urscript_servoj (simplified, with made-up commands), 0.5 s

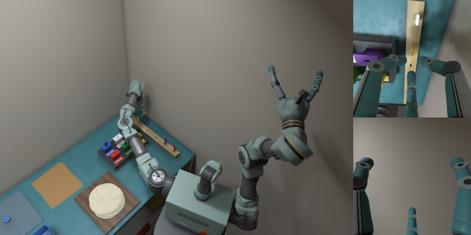R joints 164 -16 34 57 33 -147 165, 230 -145 982, 96 21 18, 27 -86 -44, 142, tips 0 -82 147, 71 41 147, -71 41 147. L joints 92 57 -82 49 -138 122 -36, 533 579 155, -1 0 -100, 97 26 -1, 27, tips 0 23 146, 19 -9 147, -18 -12 147. Torso joints 382. Base. Camera -511 -8 1533, 62 19 -76, 37 -93 7
right: servoj([2.8620, -0.2810, 0.5942, 0.9949, 0.5709, -2.5732, 2.8735])
right: rq_move(0)
right: set_thumb([0.000, -0.082, 0.147])
right: set_index([0.071, 0.041, 0.147])
right: set_middle([-0.071, 0.041, 0.147])
left: servoj([1.6058, 0.9957, -1.4265, 0.8522, -2.4057, 2.1294, -0.6215])
left: rq_move(206)
left: set_thumb([0.000, 0.023, 0.146])
left: set_index([0.019, -0.009, 0.147])
left: set_middle([-0.018, -0.012, 0.147])
set_torso([0.382])
set_base([0.000, 0.000, 0.0000])

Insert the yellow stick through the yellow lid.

left: servoj([1.5653, 0.9999, -1.4141, 0.8555, -2.3777, 2.0756, -0.6723])
left: rq_move(205)
left: set_thumb([0.000, 0.022, 0.146])
left: set_index([0.019, -0.011, 0.147])
left: set_middle([-0.019, -0.011, 0.147])
set_base([0.000, 0.000, -0.0002])
